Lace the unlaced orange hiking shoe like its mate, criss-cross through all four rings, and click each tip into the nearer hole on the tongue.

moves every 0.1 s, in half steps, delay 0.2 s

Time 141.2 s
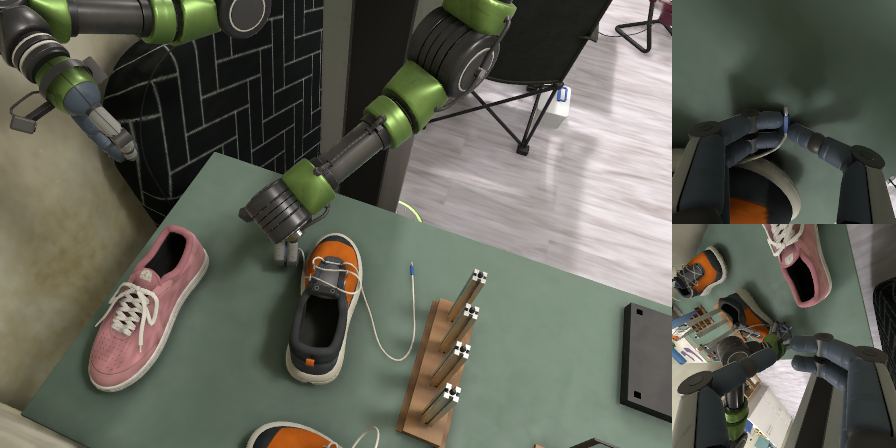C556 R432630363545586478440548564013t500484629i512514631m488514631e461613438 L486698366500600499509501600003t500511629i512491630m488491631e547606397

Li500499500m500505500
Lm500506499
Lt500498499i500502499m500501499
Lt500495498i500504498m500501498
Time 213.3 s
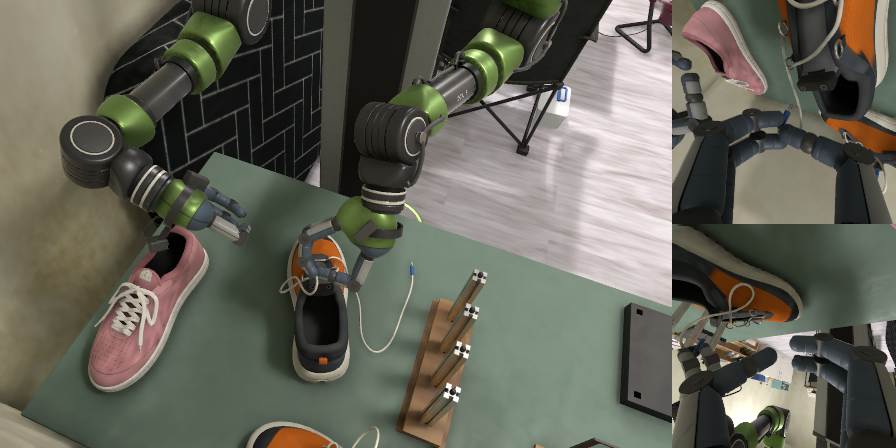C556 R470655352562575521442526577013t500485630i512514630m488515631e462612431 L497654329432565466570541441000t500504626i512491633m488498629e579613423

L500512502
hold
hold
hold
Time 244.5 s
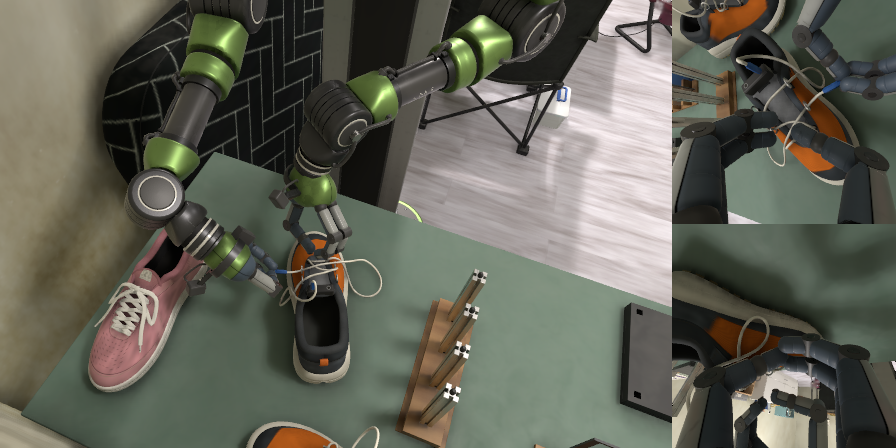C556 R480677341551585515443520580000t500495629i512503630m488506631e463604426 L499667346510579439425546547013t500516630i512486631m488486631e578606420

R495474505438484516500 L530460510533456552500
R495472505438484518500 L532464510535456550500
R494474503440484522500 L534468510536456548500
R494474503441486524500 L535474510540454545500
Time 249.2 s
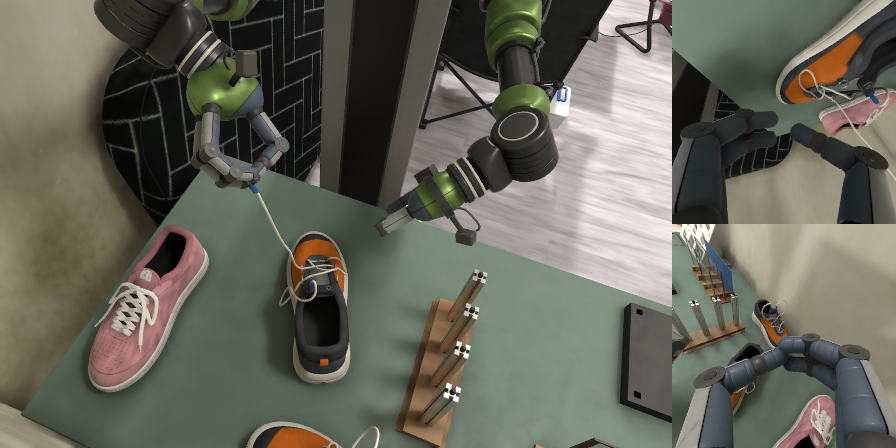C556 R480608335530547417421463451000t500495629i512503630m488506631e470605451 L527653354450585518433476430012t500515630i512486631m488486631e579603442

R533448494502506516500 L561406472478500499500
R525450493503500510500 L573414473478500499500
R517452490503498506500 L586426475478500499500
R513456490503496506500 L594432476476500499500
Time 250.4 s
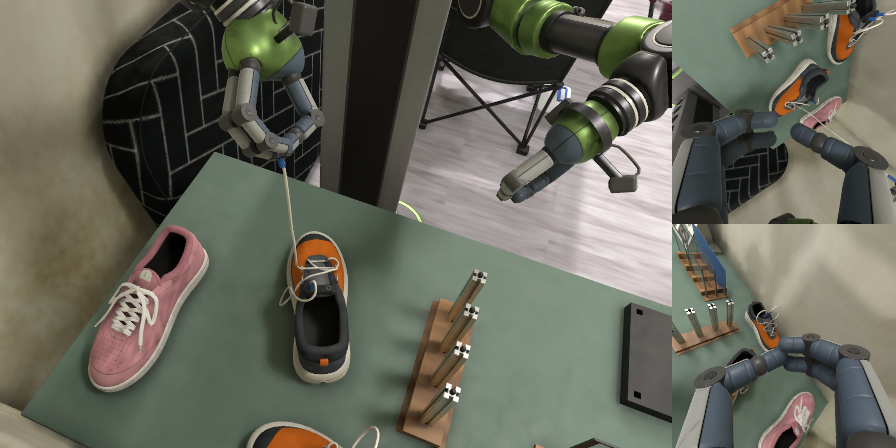C556 R489592331519554418426452452000t500495629i512503630m488506631e467606438 L559619342451587489433455441012t500515630i512486631m488486631e569604435

L500500502
R503504506500496502500
R520526528502480516500
R537554554504464532500
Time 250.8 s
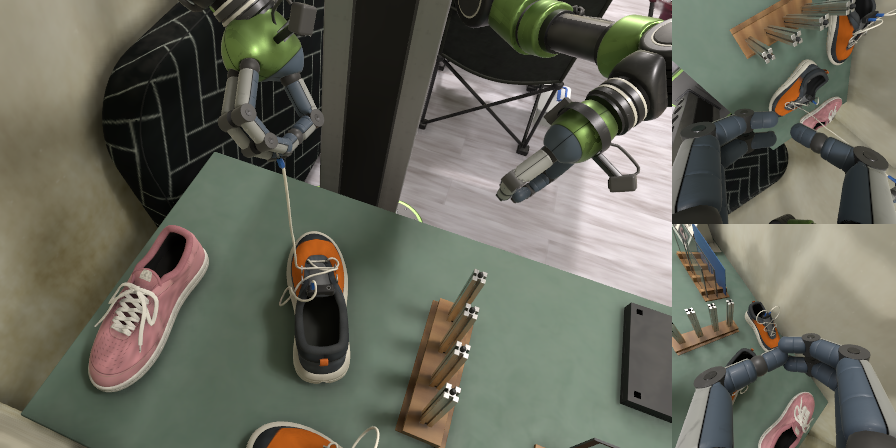C556 R489592331519554418426452452000t500495629i512503630m488506631e467606438 L559619342452587489433455441012t500515630i512486631m488486631e569604436

R550574572501452542500
R555584580498446545500
R555586582495442543500
R555586580493440541500
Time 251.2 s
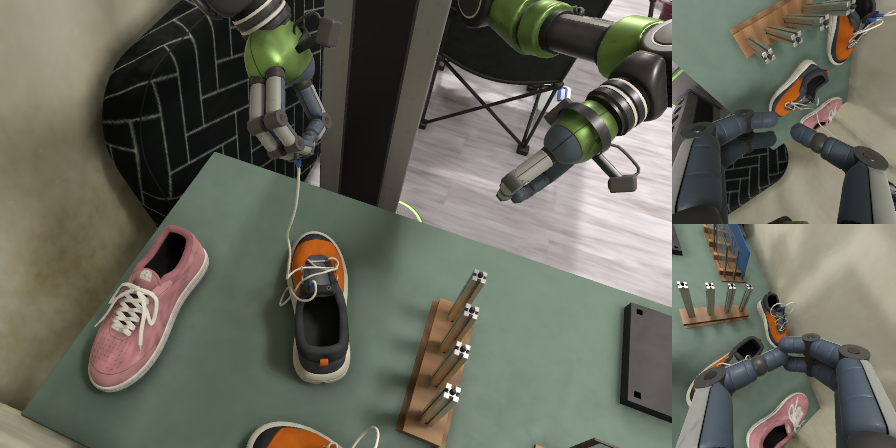C556 R495602339525558423447442438000t500495629i512503630m488505631e468606442 L559620342452587489433455441012t500515630i512486631m488486631e569604436

R552588576495436541500
R551590570495434541500
R546594559497436543500
R543596549500438544500
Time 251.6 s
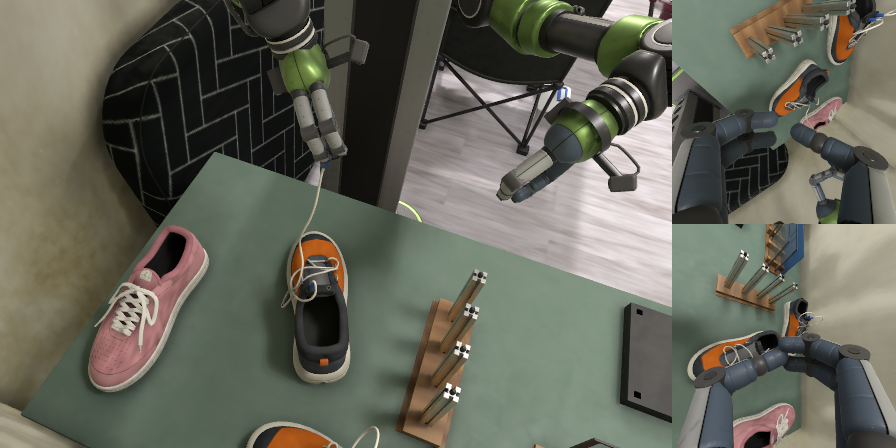C556 R505617353537563432488431429000t500495629i512503630m488505631e466605454 L559619342452587489433455441012t500515630i512486631m488486631e569604436

R539598539502442546500
R534600532502444548500
R531602524504444548500
R530604516506442548500
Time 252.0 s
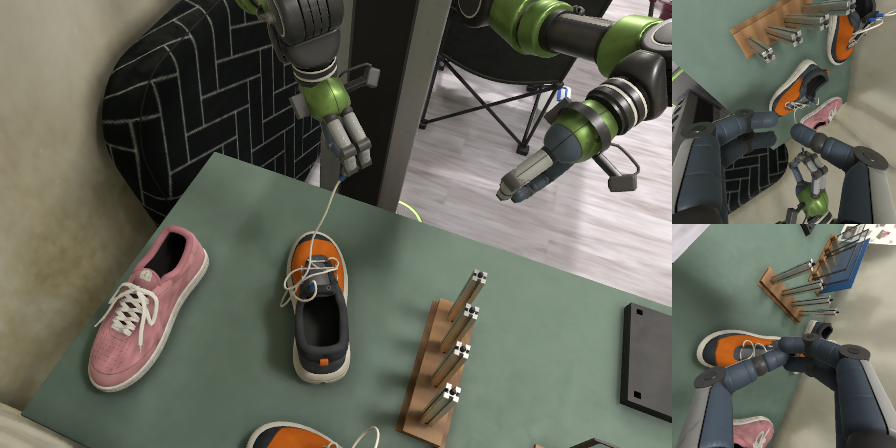C556 R512634361541574446532433433000t500495629i512503630m488505631e463605456 L559619342452587489433455441012t500515630i512486631m488486631e569604436

R528604515510442547500
R528604513512442545500
R528606515514442543500
R528606515511442539500t500502499
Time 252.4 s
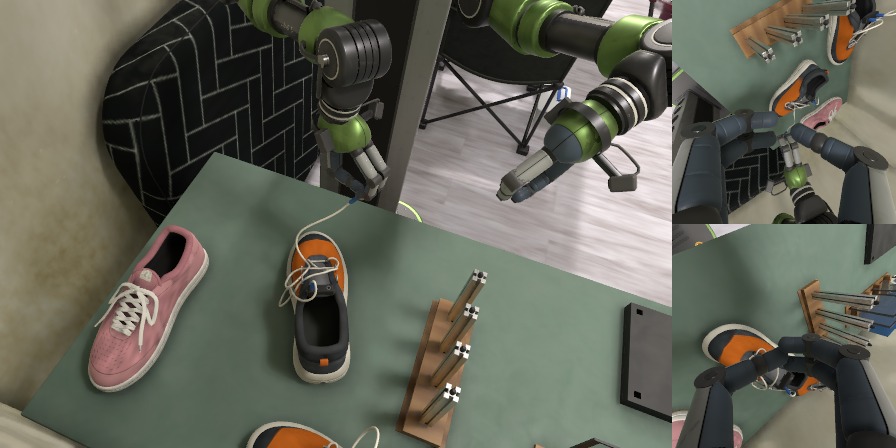C556 R517652364534586462569450448000t500495629i512503630m488505631e464606449 L559620342452587489433455441012t500515630i512486631m488486631e569604436

R528606517511440535500
R528604517508440531500
R524596517507454521500
R520586516504470514500
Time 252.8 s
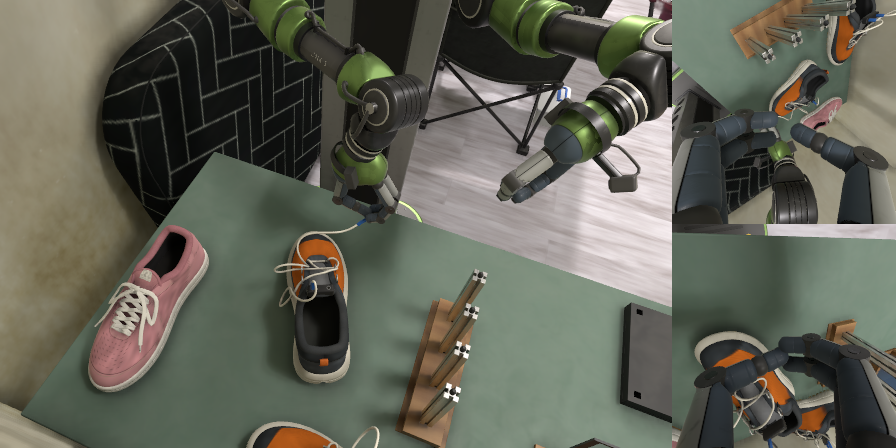C556 R522671366524595479592471474000t500496628i512504630m488505631e470606441 L559620342452587489433455441012t500515630i512486631m488486631e569604436

R516578516
R514570516
R512562517
R509552511
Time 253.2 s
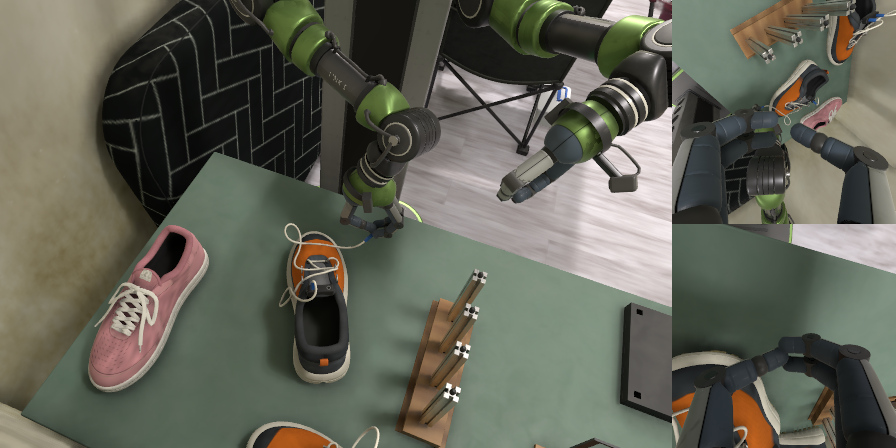C556 R526686369518597485597480490000t500496628i512504630m488505631e475605436 L559620342452587489433455441012t500515630i512486631m488486631e569604436

R503540506
R498528500
R496516499
hold
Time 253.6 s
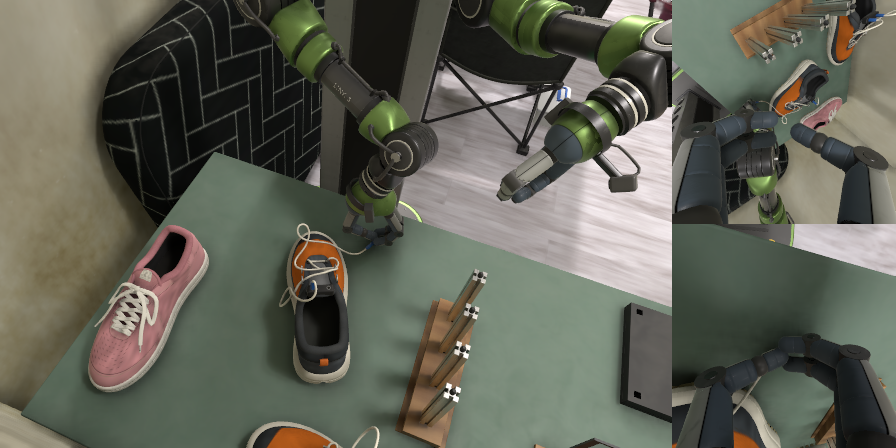C556 R527695370519597485597480490000t500496628i512504630m488505631e477605434 L559620342452587489433455441012t500515630i512486631m488486631e569604436

hold
hold
hold
hold
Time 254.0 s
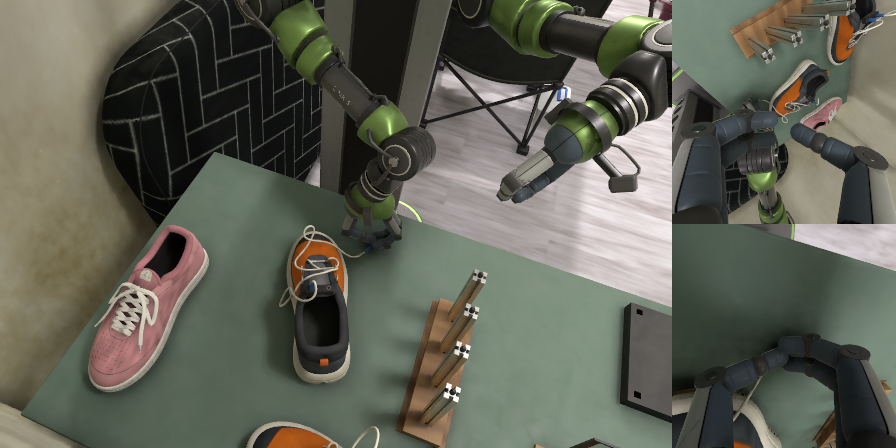C556 R527697370519597485597480490000t500496628i512504630m488505631e478605433 L559620342452587489433455441012t500515630i512486631m488486631e569604436

hold
R498498502
hold
hold
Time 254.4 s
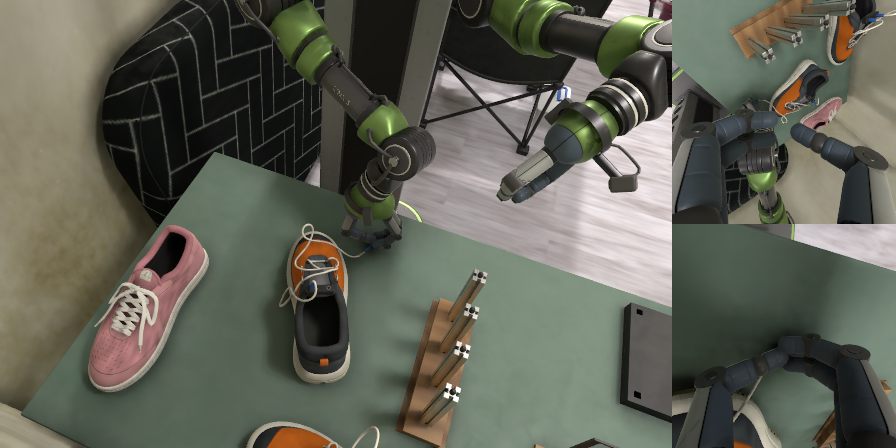C556 R527697370519597485597480490000t500496628i512504630m488505631e478605433 L559620342452587489433455441012t500515630i512486631m488486631e569604436

hold
Rm500498498
Rt500498500i500503500m500502499
Rt500490501i500510501m500509500
Rt500485501i500514501m500514500
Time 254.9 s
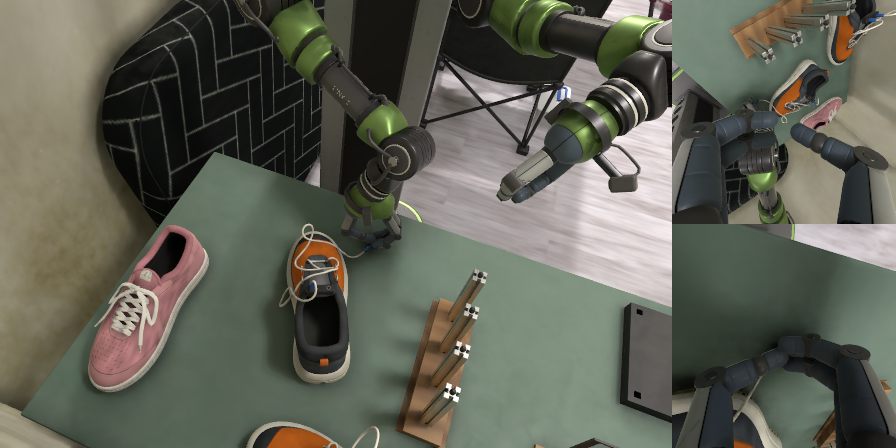C556 R527697370519597485597480490000t500496628i512504630m488505631e478605433 L559620342452587489433455441012t500515630i512486631m488486631e569604436

Rt500486501i500513501
hold
Rt500497500i500504500
hold
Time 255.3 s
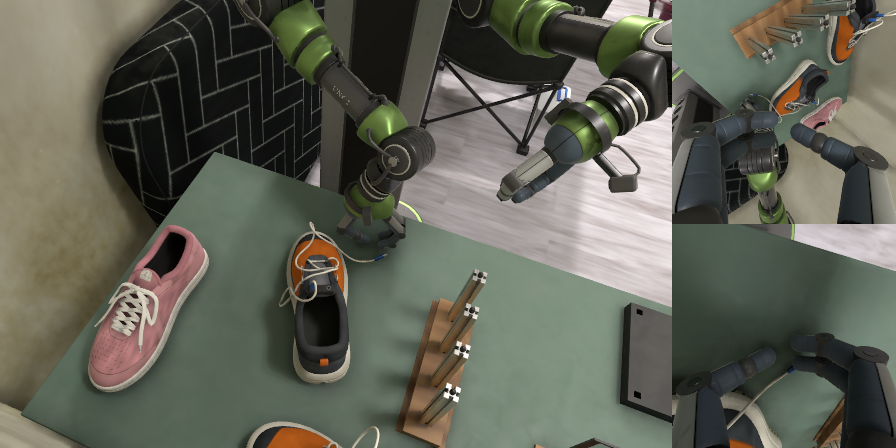C556 R527697370519597485597480490018t500482629i512517631m488517630e478605433 L559620342452587489433455441012t500515630i512486631m488486631e569604436

hold
hold
hold
hold
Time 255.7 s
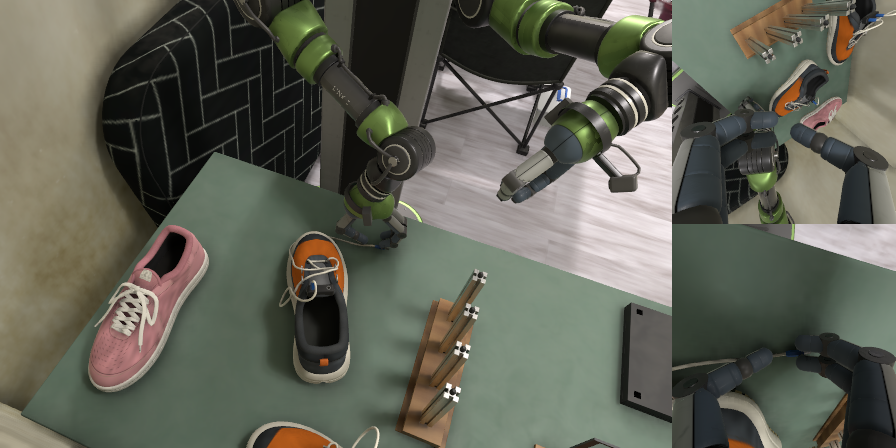C556 R527697370519597485597480490022t500480629i512519631m488519631e478605433 L559620342452587489433455441012t500515630i512486631m488486631e569604436

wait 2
R498486502
R498474502502504500500
R500474500508526499500
R500484500514552498500
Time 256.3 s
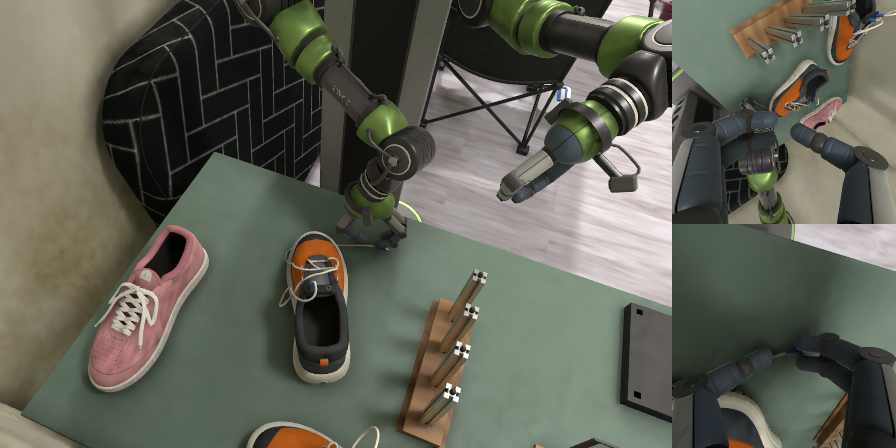C556 R527696370519597485597480490022t500480629i512519631m488519631e477605433 L559620342452587489433455441012t500515630i512486631m488486631e569604436

R502492500518572498500
R500496500520582497500
R500498500520584497500
R500498500518584500500
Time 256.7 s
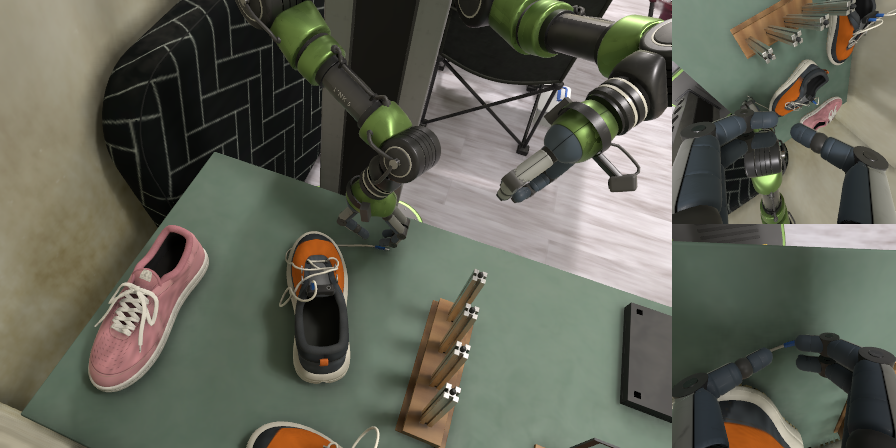C556 R527693370516598487592480466022t500480629i512519631m488519631e479604431 L559620342452587489433455441012t500515630i512486631m488486631e569604436

R500498500518582500500 L498498502
R500498502516582500500
R498498500516584500500
R500498500514584502500
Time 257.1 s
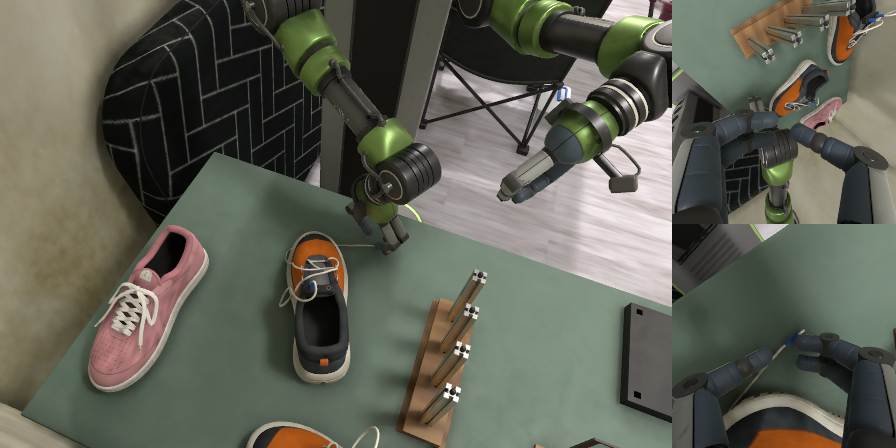C556 R527693370511599490564485424022t500480629i512519631m488519631e482603425 L559620341452587489433455441012t500515630i512486631m488486631e569604436

R500498500512584502500
R500498500512584502500
R498500500510584503500
R498500500511584505500
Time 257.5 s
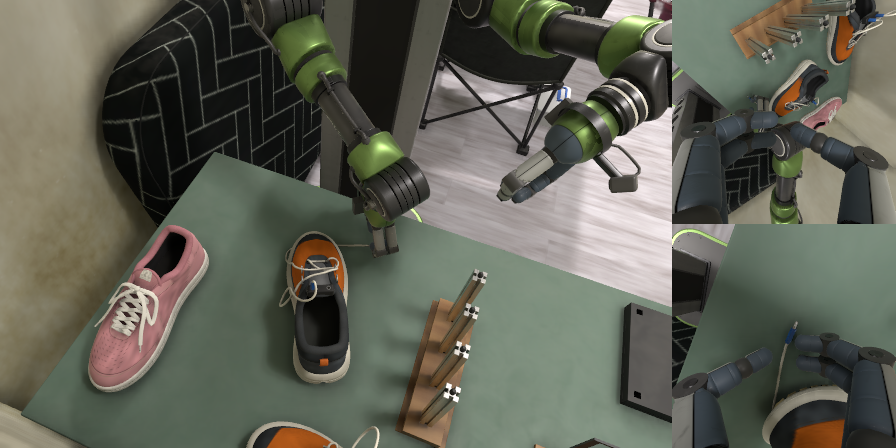C556 R527693369507600494520493402022t500480629i512519631m488519631e482602421 L559620341452587489433455441012t500515630i512486631m488486631e569604436

R500498500509584505500
R500498500507580505500
R500498502504558503500
hold
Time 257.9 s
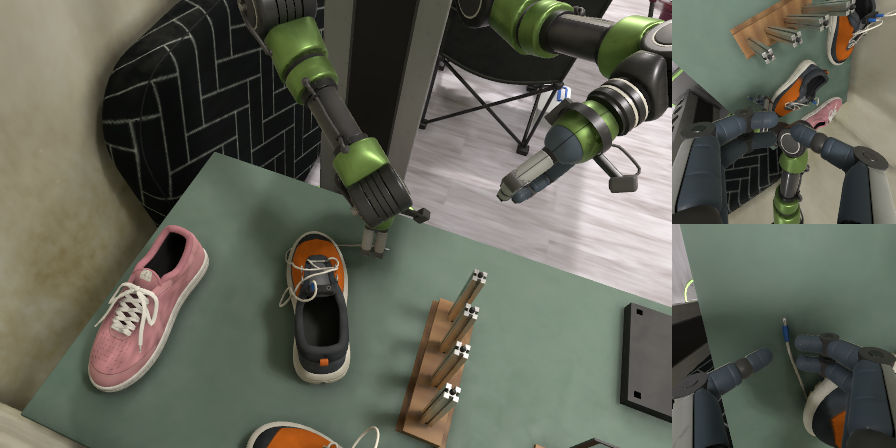C556 R527693369502600498470499405022t500480629i512519631m488519631e480602422 L559620341452587489433455441012t500515630i512486631m488486631e569604436

hold
R500498502500502500500
hold
hold
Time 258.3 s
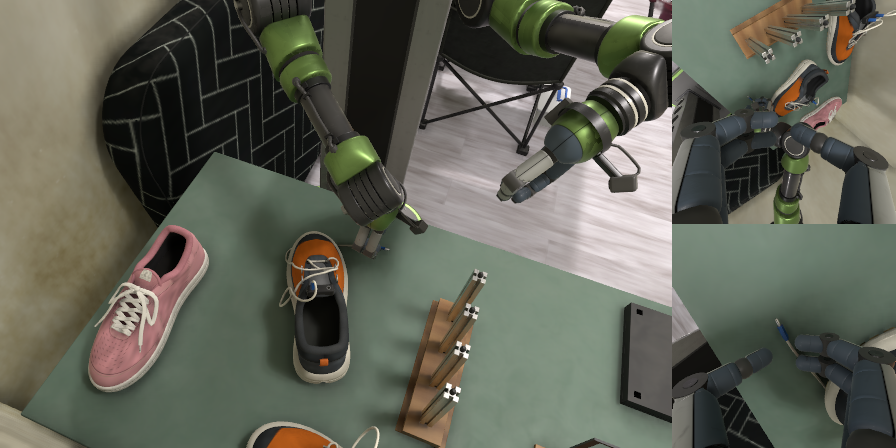C556 R527693369500600500447500415022t500480629i512519631m488519631e479603423 L559619341452587489433455441012t500515630i512486631m488486631e569604436

hold
R498512500500514500500t500501500i500499500m500499500
R496526501498526500500
R496532501498524500500
R498528502
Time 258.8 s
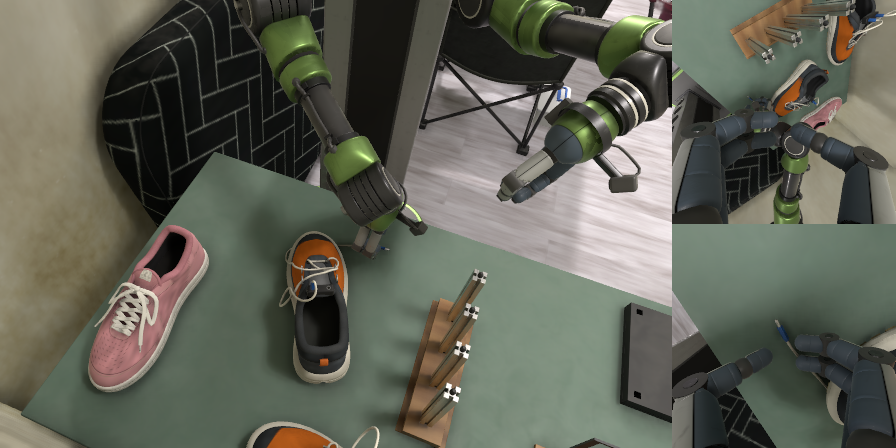C556 R527694369500600501444500417021t500480629i512519631m488519631e479603423 L559620341452587489433455441012t500515630i512486631m488486631e569604436

R500516502
hold
hold
R498502502
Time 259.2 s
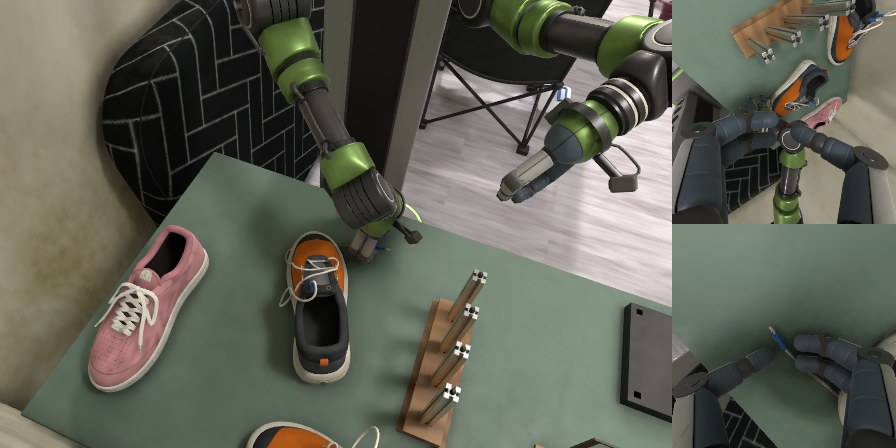C556 R527698369500600500437500422020t500481629i512518631m488518630e479603423 L559619341452587489433455441012t500515630i512486631m488486631e569604436

hold
Rm500501501
Rt500505501i500495500m500496501
hold
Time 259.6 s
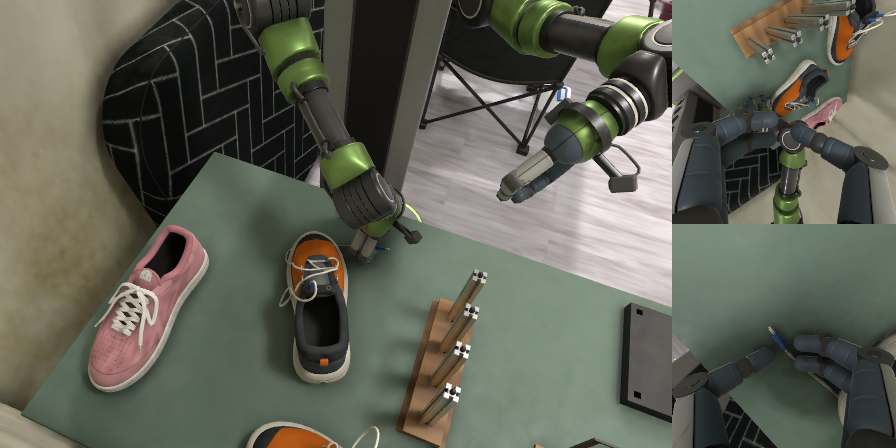C556 R527698369500600500437500422020t500481629i512518631m488517630e479603423 L559620341452587489433455441012t500515630i512486631m488486631e569604436

Ri500495500m500496501
Rt500505500i500495500m500495500
Rt500505500i500495500m500495500
Rt500505500i500495500
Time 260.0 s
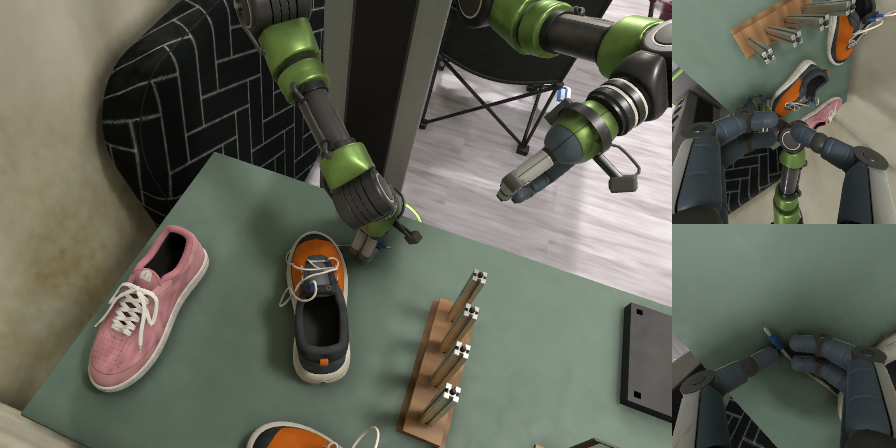C556 R527698369500600500437500422011t500486630i512513631m488514630e479603423 L559620341452587489433455441012t500515630i512486631m488486631e569604436

Rt500505501i500495500m500496501
Rt500505501i500495500m500496501
Rt500505501i500495500m500496501
Rt500505500i500495500m500496501
